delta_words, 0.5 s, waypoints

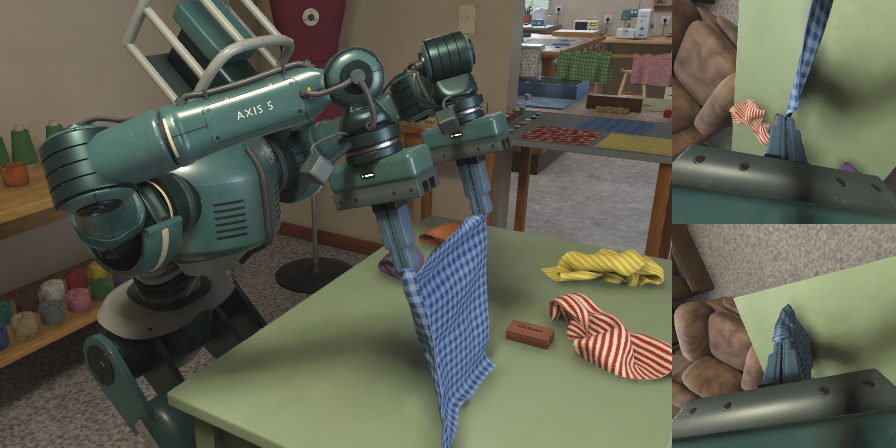R 74 296 667, 28 95 -15, -79 31 53, 1. L 199 298 857, 25 95 -17, -80 30 53, 2. Base. Camera 1362, -1 35 94, 100 2 0

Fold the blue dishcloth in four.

R left 31 up 68 away 7 tipaway 0 close 1 L left 31 up 70 away 8 tipaway 0 close 1 B500500500
